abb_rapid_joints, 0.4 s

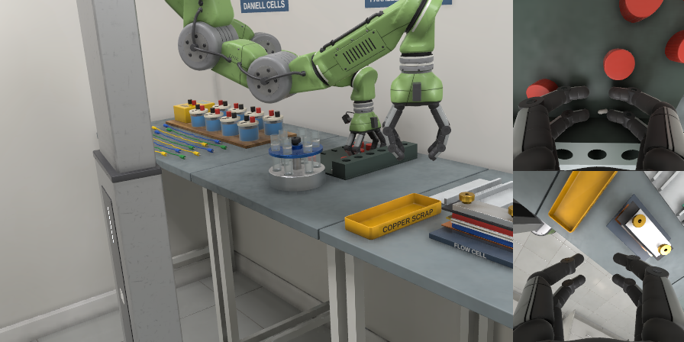R joints 52 -9 63 64 105 164 91, 338 -527 205, 0 0 -100, 79 -61 0, 42, tips 19 -28 146, 18 29 146, -18 29 147, -18 -29 147. L joints -14 40 5 32 157 90 -3, 612 49 5, 1 -6 -100, 99 17 0, 25, tips 18 21 130, 18 -20 131, -18 -20 131, -18 20 131. Torso joints 847. Base. Camera -345 -1391 508, 36 89 -29, 91 -40 -8
T_ROB_R: MoveAbsJ [52.1,-9.1,62.8,64.3,105.5,164.2,90.9], vmax, fine, tool0;
T_ROB_R: g_MoveTo 41.9;
T_ROB_R: Set_thumb [18.9,-28.4,146.2];
T_ROB_R: Set_index [18.4,29.5,146.4];
T_ROB_R: Set_middle [-18.4,29.4,146.8];
T_ROB_R: Set_ring [-18.4,-29.3,146.6];
T_ROB_L: MoveAbsJ [-14.1,40.0,5.4,31.5,157.0,89.5,-3.3], vmax, fine, tool0;
T_ROB_L: g_MoveTo 24.6;
T_ROB_L: Set_thumb [18.4,20.5,130.5];
T_ROB_L: Set_index [18.4,-20.1,130.5];
T_ROB_L: Set_middle [-18.4,-20.4,130.5];
T_ROB_L: Set_ring [-18.4,20.4,130.9];
Set_torso [846.6];
Set_base [0.0,0.0,0.0];

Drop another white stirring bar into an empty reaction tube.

T_ROB_R: MoveAbsJ [52.0,-9.0,62.8,64.3,105.5,164.1,90.9], vmax, fine, tool0;
T_ROB_R: g_MoveTo 42.2;
T_ROB_R: Set_thumb [18.9,-27.7,146.1];
T_ROB_R: Set_index [18.4,29.5,146.6];
T_ROB_R: Set_middle [-18.4,29.7,147.0];
T_ROB_R: Set_ring [-18.4,-29.0,146.5];
T_ROB_L: MoveAbsJ [-14.0,41.7,3.6,30.5,157.5,87.9,3.3], vmax, fine, tool0;
T_ROB_L: g_MoveTo 13.9;
T_ROB_L: Set_thumb [18.4,14.5,130.5];
T_ROB_L: Set_index [18.4,-15.1,130.5];
T_ROB_L: Set_middle [-18.4,-15.4,130.5];
T_ROB_L: Set_ring [-18.4,15.4,130.9];
Set_base [0.1,-0.2,0.0];
